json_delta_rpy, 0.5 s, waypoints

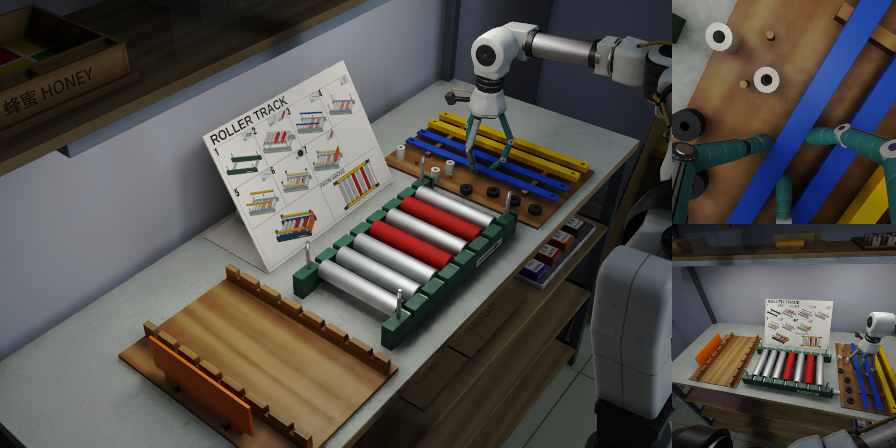R 581 -515 846, 0 1 -100, 0 -100 -1, 37, tips 0 -17 201, 25 15 200, -25 14 200. Base. Camera -110 835 1815, 51 -61 -61, -77 -64 -1

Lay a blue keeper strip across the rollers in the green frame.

{"arm": {"position": {"x": 0.8, "y": 5.9, "z": 71.1}, "rotation": {"roll": -0.3, "pitch": -0.3, "yaw": -1.5}, "grip": 0.13, "thumb": {"thumb_x": 0.0, "thumb_y": 4.2, "thumb_z": -0.9}, "index": {"index_x": -1.5, "index_y": -2.8, "index_z": -1.0}, "middle": {"middle_x": 1.5, "middle_y": -3.3, "middle_z": -0.4}}, "base": {"forward": 0.0, "left": -0.2, "turn_left": 0.0}}
